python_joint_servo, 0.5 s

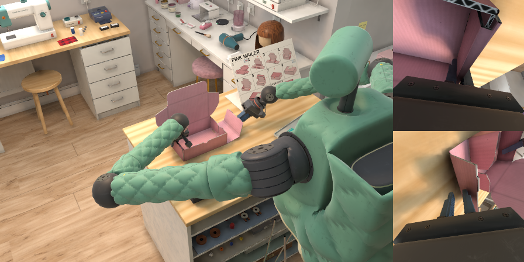R joints 70 52 -95 105 89 -28 -128, 773 -131 50, 29 67 -68, 1 71 70, 20. L joints 60 49 -79 107 44 -70 -116, 801 221 35, 44 -1 -90, -1 100 -1, 9. Torso joints 750. Base. Camera -520 751 1251, 70 -35 -63, -48 -88 -4
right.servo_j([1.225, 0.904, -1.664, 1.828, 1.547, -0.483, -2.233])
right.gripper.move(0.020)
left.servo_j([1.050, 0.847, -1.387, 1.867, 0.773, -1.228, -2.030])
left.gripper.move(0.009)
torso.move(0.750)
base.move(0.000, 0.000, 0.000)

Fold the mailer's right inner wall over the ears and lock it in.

right.servo_j([1.229, 0.834, -1.607, 1.871, 1.104, -0.499, -1.777])
right.gripper.move(0.070)
left.servo_j([1.052, 0.840, -1.393, 1.868, 0.773, -1.232, -2.044])
left.gripper.move(0.000)
